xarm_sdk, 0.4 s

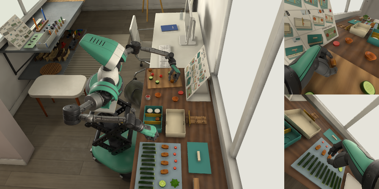R 371 -456 1056, 0 0 -100, 98 17 -1, 13, tips 15 33 125, 24 61 125, 6 61 125, -10 40 66, -21 39 59. L 508 275 892, -35 -56 -75, -84 54 -1, 23, tips 15 -21 124, 15 -74 125, 7 -43 74, -10 -40 66, -21 -39 59. Base. Camera 475 -1284 2214, -11 72 -69, 99 9 -7
right.set_servo_cartesian([371.3, -456.5, 1056.4, -179.7, 0.2, 100.1])
right.set_gripper_position(112)
right.move_thumb(15.0, 33.2, 124.8)
right.move_index(23.6, 60.6, 125.5)
right.move_middle(6.2, 61.1, 125.3)
right.move_ring(-9.6, 40.3, 65.6)
right.move_little(-21.4, 39.4, 59.2)
left.set_servo_cartesian([508.1, 275.3, 891.8, -179.0, -41.4, -123.3])
left.set_gripper_position(201)
left.move_thumb(15.3, -20.8, 124.1)
left.move_index(15.3, -73.7, 125.0)
left.move_middle(6.5, -43.3, 74.1)
left.move_ring(-10.1, -39.9, 65.8)
left.move_little(-21.3, -39.2, 59.2)
base.move(0.0, 0.0, 0.0)

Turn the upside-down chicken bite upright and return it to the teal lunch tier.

right.set_servo_cartesian([371.4, -456.4, 1056.4, -179.7, 0.2, 100.1])
right.set_gripper_position(115)
right.move_thumb(15.0, 33.0, 124.9)
right.move_index(23.6, 60.5, 125.5)
right.move_ring(-9.6, 40.4, 65.3)
right.move_little(-21.2, 39.4, 59.3)
left.set_servo_cartesian([510.5, 277.5, 890.1, -179.6, -41.3, -126.2])
left.set_gripper_position(184)
left.move_thumb(15.3, -22.6, 123.9)
left.move_index(15.3, -71.2, 125.0)
left.move_middle(6.1, -43.3, 74.4)
left.move_ring(-10.1, -40.5, 65.8)
left.move_little(-20.8, -39.2, 59.6)
base.move(0.1, -0.1, 0.0)
